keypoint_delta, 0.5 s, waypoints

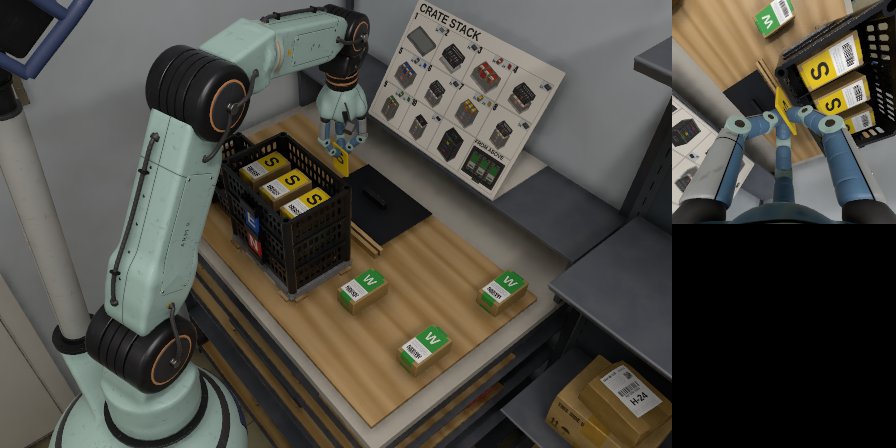R 8 767 960, 0 100 1, -93 0 37, 1, tips 0 -7 146, 10 6 147, -6 3 146. Base. Camera 1091, 0 71 70, 100 0 0

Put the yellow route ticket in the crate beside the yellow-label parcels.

R391475470494501501503501498t500508496i489491493m511495493 B500500500
